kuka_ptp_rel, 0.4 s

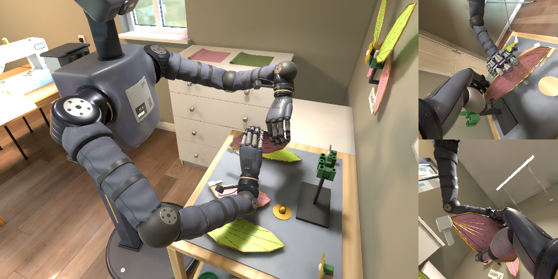R joints 60 26 -97 76 35 67 14, 491 72 976, 18 98 -4, -28 9 96, 86, tips 15 -5 124, 21 97 125, 4 95 125, -13 97 121, -27 92 108. L joints 64 27 -47 86 92 -82 -68, 572 53 1013, 29 -17 -94, 34 94 -7, 20, tips 15 -30 124, 21 -64 126, 4 -64 126, -12 -65 122, -27 -66 110. Torso joints 687. Base. Camera 539 -622 1500, -24 77 -60, 96 27 -4

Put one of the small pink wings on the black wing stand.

R: GRIP(71.5)
L: PTP_REL {A1 3.59, A2 0.08, A3 1.55, A4 0.53, A5 1.84, A6 -3.21, A7 2.87}
L: GRIP(20.0)
